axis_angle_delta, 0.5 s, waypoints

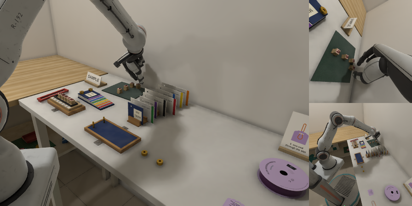R 708 -390 62, 24 -44 -87, 90 43 3, 11, tips 30 42 177, 30 91 178, 8 57 91, -14 53 84, -30 53 77. Base. Camera -332 -272 444, 88 -17 -44, -17 -98 4

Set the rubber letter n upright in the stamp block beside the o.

position: 0.5 0.2 -2.3; rotation: 0.05 0.09 0.99 1.0; gripper: 1.1; thumb: 0.0 0.0 0.1; middle: 0.0 0.0 0.0; ring: 0.0 0.0 -0.1; little: 0.1 0.0 0.0
